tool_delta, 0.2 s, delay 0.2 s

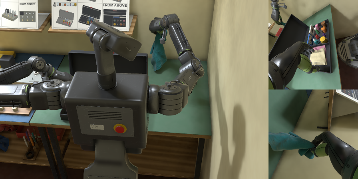R 105 905 1600, 29 73 62, -91 -1 42, 0, tips 16 45 122, 21 57 125, 5 55 125, -13 52 122, -27 54 109. L -355 993 1195, 1 100 -1, -94 0 -35, 60, tips 15 -9 125, 21 -84 125, 4 -84 125, -13 -85 122, -27 -87 109. Base. Camera 1953, -2 63 77, 100 4 0

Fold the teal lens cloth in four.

R488498486501500501500t501513494i499489496m500497498r500501500l500499500 L500500500500500500501t500500500i501500500m500500500r500500500l499500500
